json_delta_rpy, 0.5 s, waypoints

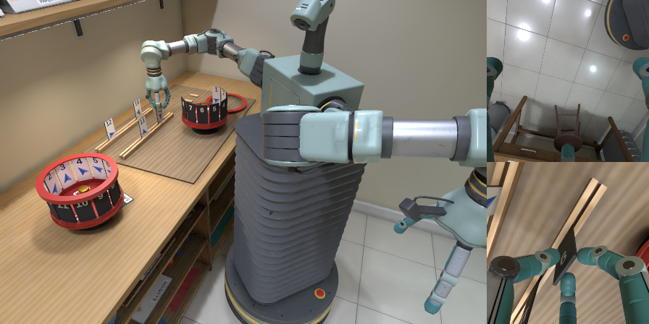R 372 -562 105, 0 0 -100, -71 71 0, 24, tips 0 -19 147, 17 10 146, -18 11 146. L 164 587 339, 0 0 -100, 0 -100 0, 142, tips 0 82 147, 71 -41 147, -71 -41 147. Base. Camera 587 713 759, -36 -71 -61, -90 43 3

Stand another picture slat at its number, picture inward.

{"right": {"position": {"x": 0.0, "y": 0.0, "z": 0.1}, "grip": 0.05, "thumb": {"thumb_x": 0.0, "thumb_y": 9.7, "thumb_z": 0.0}, "index": {"index_x": -7.4, "index_y": -4.6, "index_z": 0.1}, "middle": {"middle_x": 7.4, "middle_y": -3.8, "middle_z": 0.1}}, "left": {"position": {"x": 0.0, "y": -0.1, "z": 0.1}, "rotation": {"roll": 0.0, "pitch": -0.1, "yaw": 0.0}}, "base": {"forward": 0.2, "left": 0.0, "turn_left": 0.0}}
